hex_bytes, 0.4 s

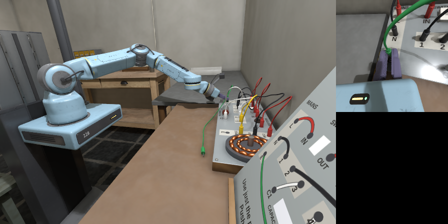R 280 253 815, 88 48 1, 0 0 -100, 11. Base. Camera 304, -2 35 94, 100 7 0

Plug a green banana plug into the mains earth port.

7FE7F57FD7FC7FE7FAB67800800800
